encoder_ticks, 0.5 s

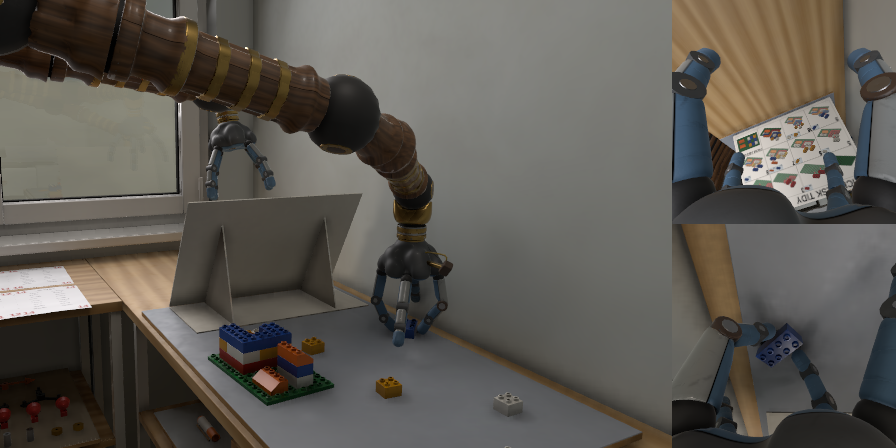R joints 11 76 -105 50 88 -70 -93, 834 -51 35, 0 0 -100, -71 71 0, 39, tips 0 -29 179, 146 0 158, 0 29 179, -145 1 158. L joints -6 81 85 78 -70 -104 132, 725 556 253, 10 -23 -97, 92 38 0, 195, tips 0 110 179, 110 0 179, 0 -110 179, -110 0 179. Torso joints 365. Base. Camera 33 -1056 469, 52 84 -18, 85 -52 2
2168,2913,858,2621,3047,1255,990,39,0,-29,179,146,0,158,0,29,179,-145,1,158,1985,2966,3010,2940,1256,865,3549,195,0,110,179,110,0,179,0,-110,179,-110,0,179,365,0,0,2048

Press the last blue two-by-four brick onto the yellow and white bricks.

2180,2924,864,2649,3043,1245,1010,12,0,-12,173,141,0,162,0,7,170,-141,0,162,1984,2966,3010,2941,1256,865,3548,195,0,110,179,110,0,179,0,-110,179,-110,0,179,365,0,0,2048
